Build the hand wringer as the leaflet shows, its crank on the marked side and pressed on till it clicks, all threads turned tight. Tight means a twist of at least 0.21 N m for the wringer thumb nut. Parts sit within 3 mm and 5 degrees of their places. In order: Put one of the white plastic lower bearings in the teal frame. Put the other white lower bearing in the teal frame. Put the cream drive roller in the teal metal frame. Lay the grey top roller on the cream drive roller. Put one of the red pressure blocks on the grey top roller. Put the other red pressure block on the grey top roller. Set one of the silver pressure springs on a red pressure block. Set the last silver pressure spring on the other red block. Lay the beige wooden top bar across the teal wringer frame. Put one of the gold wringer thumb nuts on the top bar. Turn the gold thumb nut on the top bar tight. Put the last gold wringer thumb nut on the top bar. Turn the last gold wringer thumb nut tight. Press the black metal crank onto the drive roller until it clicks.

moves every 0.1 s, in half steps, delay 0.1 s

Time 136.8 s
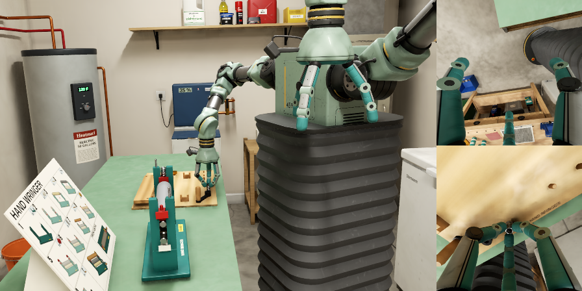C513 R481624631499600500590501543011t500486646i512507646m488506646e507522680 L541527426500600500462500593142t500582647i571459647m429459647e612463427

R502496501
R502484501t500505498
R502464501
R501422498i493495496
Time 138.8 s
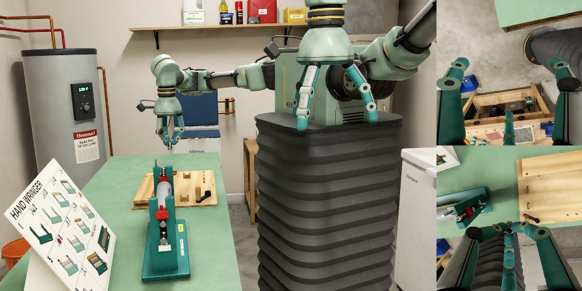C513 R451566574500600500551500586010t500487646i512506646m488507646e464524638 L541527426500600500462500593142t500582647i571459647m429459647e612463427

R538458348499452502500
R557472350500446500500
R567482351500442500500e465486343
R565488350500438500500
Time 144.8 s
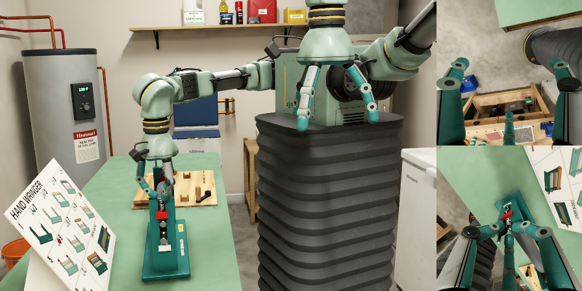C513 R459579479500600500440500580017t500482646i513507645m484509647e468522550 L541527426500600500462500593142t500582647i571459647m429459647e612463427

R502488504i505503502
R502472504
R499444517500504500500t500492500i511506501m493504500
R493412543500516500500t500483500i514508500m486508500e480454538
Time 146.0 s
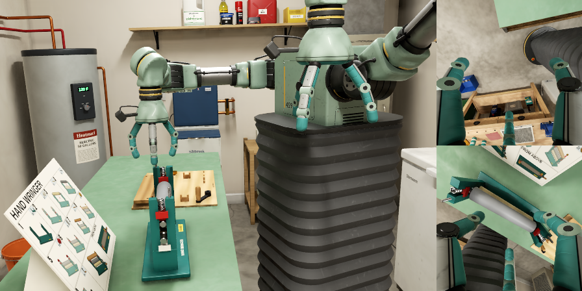C513 R449564521499600499494501600095t500444647i548528647m452528647e455517591 L541527426500600500462500593142t500582647i571459647m429459647e612463427

R464500674501570498500
R464502674501570498500
R464512674501568498500
R462524670500566500500
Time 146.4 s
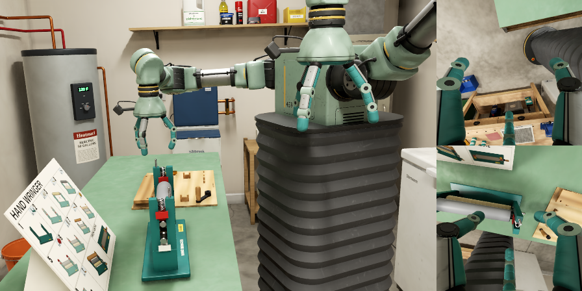C513 R444564544500600499527501596095t500444647i548528647m452528647e455520610 L541527426500600500462500593142t500582647i571459647m429459647e612463427

R465544667501566498500
R464558662502564501500
R467570658503564500500e558550616
R466576656502562501500e561548606
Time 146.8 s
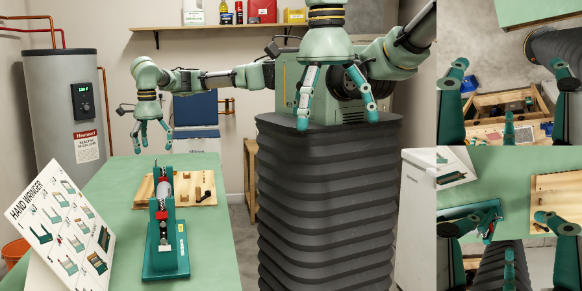C513 R437573573500600500562501579095t500444647i548528647m452528647e464526637 L541527426500600500462500593142t500582647i571459647m429459647e612463427

R468578654500562500500
R468578654500562500500
R468578654500562500500
R468578654502562501500
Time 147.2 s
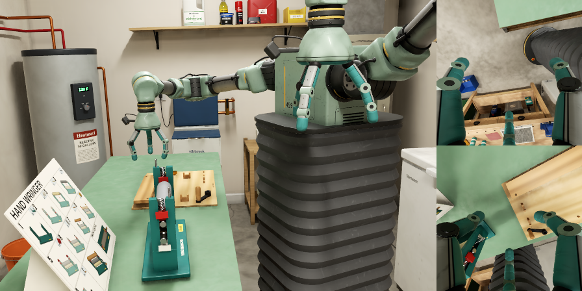C513 R432584593500600499582500557095t500444647i548528647m452528647e472532649 L541527426500600500462500593142t500582647i571459647m429459647e612463427

R468580654502560501500
R468580654502560501500
R470578645502558501500
R474578631502552501500
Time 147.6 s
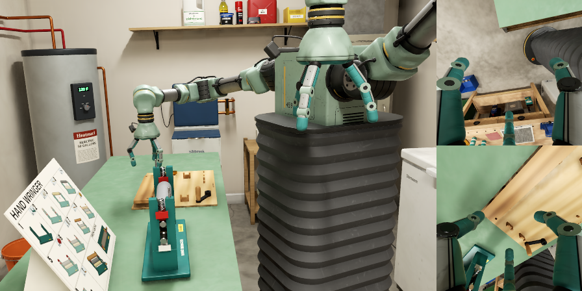C513 R426597617500600500596500528095t500444647i548528647m452528647e481535660 L541527426500600500462500593142t500582647i571459647m429459647e612463427

R479572602502542501500
R486564571502528501500
R493548543502516501500
R498530522
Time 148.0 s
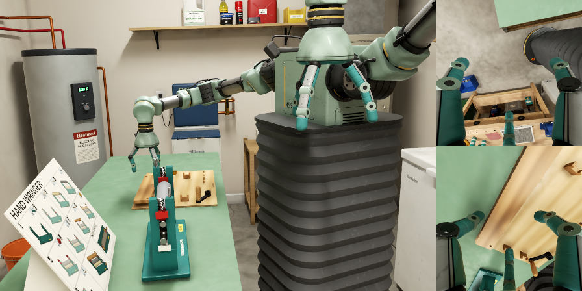C513 R423609633500600500600500505095t500444647i548528647m452528647e486538663 L541527426500600500462500593142t500582647i571459647m429459647e612463427

R500514510499504502500
hold
hold
hold
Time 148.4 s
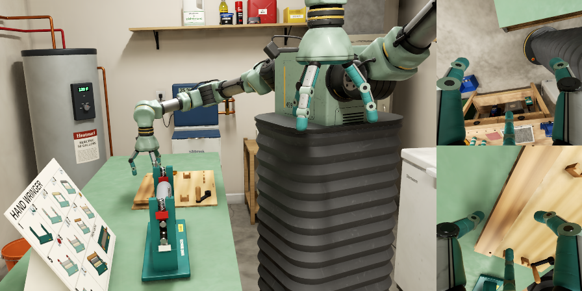C513 R422611634500600500600500504095t500444647i548528647m452528647e486539663 L541527426500600500462500593142t500582647i571459647m429459647e612463427

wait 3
R503496497
R504496495
hold
hold
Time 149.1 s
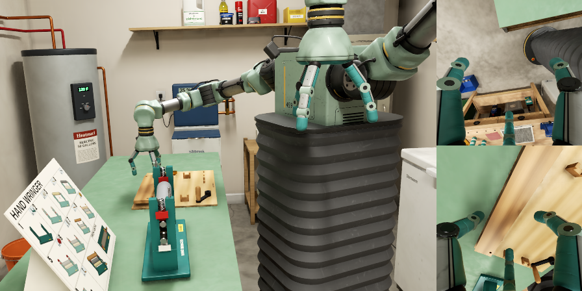C513 R422611634500600500600500504095t500444647i548528647m452528647e486539663 L541527426500600500462500593142t500582647i571459647m429459647e612463427

hold
hold
R502518501
R502540501501498498500
R502560501
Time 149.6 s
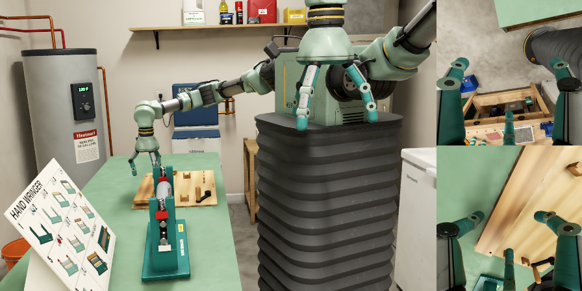C513 R422612634500600500600500504095t500444647i548528647m452528647e486539663 L541527426500600500462500593142t500582647i571459647m429459647e612463427

R503566500
R503560500
R503548500t500505500i497498500m503498500
R503534500t500512500i490494500m510494500
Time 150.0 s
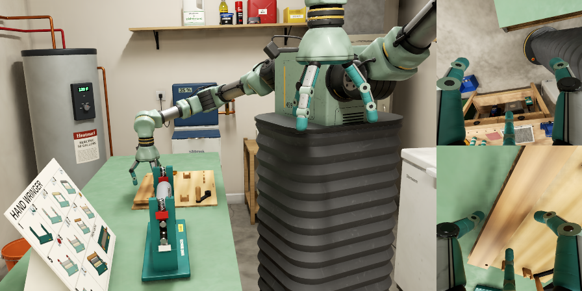C513 R422623634501600500600499504094t500445647i548528647m452528647e485545660 L541527426500600500462500593142t500582647i571459647m429459647e612463427

R503522500t500512500i490494500
Rt500511500i490494500m510494500
Rt500501500i499499500m501499500
Rt500504499i497497499m503496499
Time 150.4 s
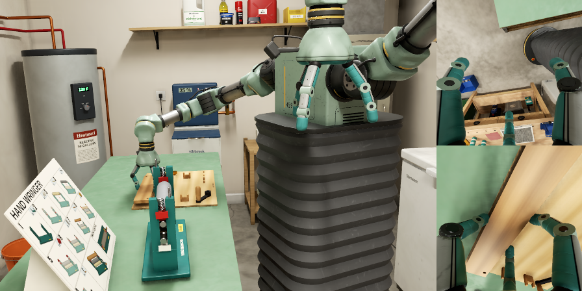C513 R422626634500600500600500504076t500453647i539524647m461524647e485546659 L541527426500600500462500593142t500582647i571459647m429459647e612463427

Rt500508498i493494498m507494498
Rt500509498m507493498
Rt500513498i491492498m509492498
Ri493492499m507492499
Rt500512499i495492499
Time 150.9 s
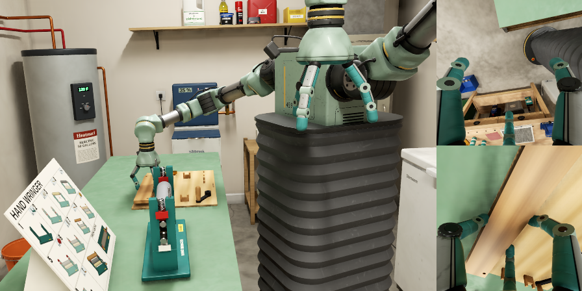C513 R422626634500600500600500504071t500453646i535522646m464523646e485546659 L541527426500600500462500593142t500582647i571459647m429459647e612463427

R503496500m504491499
R503484500
R503466500i497491499
R503428500
R503394497
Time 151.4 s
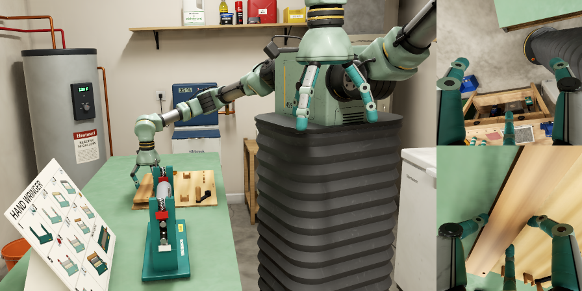C513 R423624634500600500600500505070t500453647i535522646m465522646e485546659 L541527426500600500462500593142t500582647i571459647m429459647e612463427

R507368485i497492499m503491499
R512362469
R518368445500498500500t500513498i498492499m502491499
R524378426
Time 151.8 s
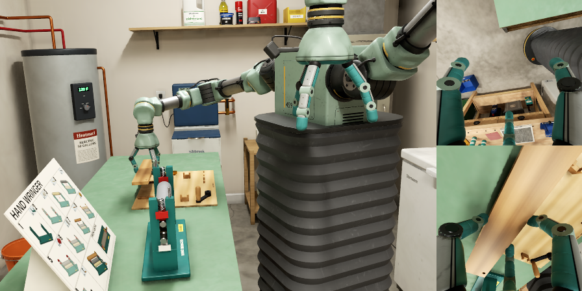C513 R424603630500600500600500505071t500453647i535521646m465522646e485536663 L541527426500600500462500593142t500582647i571459647m429459647e612463427

R528386412
R529388407500498500500
R531390404
R533392403
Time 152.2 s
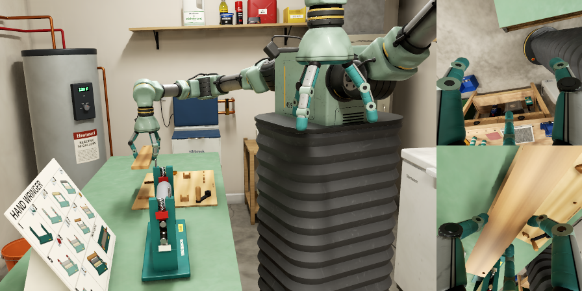C513 R427586616500600501600500506071t500452647i535521646m465522646e482531661 L541527426500600500462500593142t500582647i571459647m429459647e612463427

R533396398500498500500
R534402394
R535412387
R537424381500498500500
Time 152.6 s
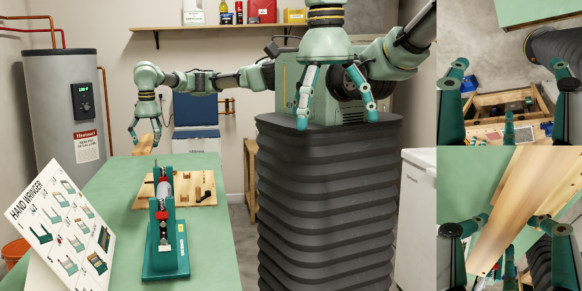C513 R432571600500600501600500506071t500452647i535521646m465522646e475527654 L541527426500600500462500593142t500582647i571459647m429459647e612463427

R539444372e440468418
R540462368500496500500e443476412
R543478365e445484406
R544488363498496499500e446490395
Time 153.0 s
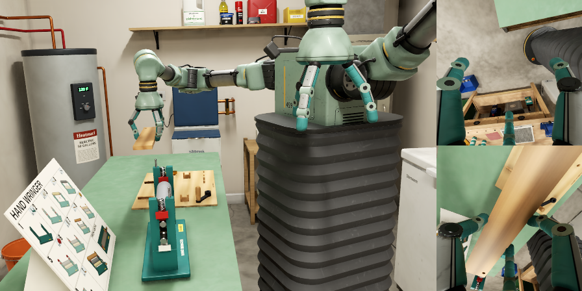C513 R438564580500600501600500508071t500452647i535521646m465522646e466523642 L541527426500600500462500593142t500582647i571459647m429459647e612463427

R544494360e450494390
R544496360e453494380
R544496360500498500500
R542498362500498500500
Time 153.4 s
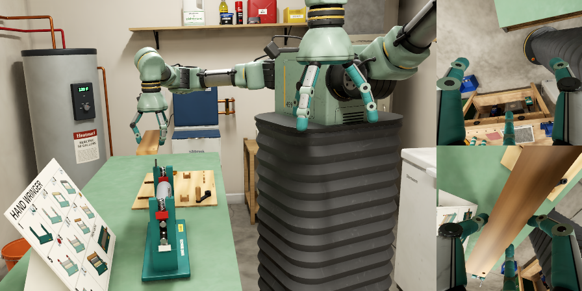C513 R444563561500600501600500509071t500452647i535521646m465522646e460522629 L541527426500600500462500593142t500582647i571459647m429459647e612463427

R542496362e472494372
R542496362499496502500e479490370
R544496363
R543498365
